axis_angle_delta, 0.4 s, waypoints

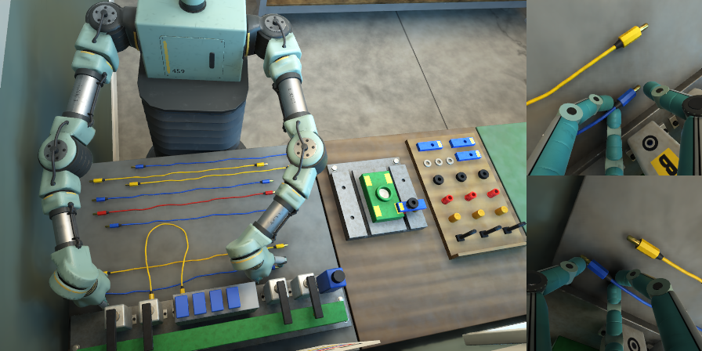R 676 -247 17, 1 -3 -100, -14 99 -3, 29, tips 0 -47 147, 10 5 147, -9 5 147. L 617 207 19, -3 32 -95, -11 94 32, 29, tips 0 47 147, 9 -5 147, -9 -5 147. Base. Camera 841 43 1134, -42 14 -90, 5 99 13

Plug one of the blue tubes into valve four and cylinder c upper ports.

right position: -0.1 0.2 0.1; rotation: -0.97 -0.25 -0.05 10.3; gripper: 2.8; thumb: 0.0 0.0 -0.1; index: -0.1 0.0 0.0; middle: 0.1 0.0 0.0
left position: 0.0 0.0 0.0; gripper: 2.8; thumb: 0.0 0.0 0.0; index: 0.0 0.0 0.0; middle: 0.0 0.1 0.0
base: 0.0 0.0 0.0
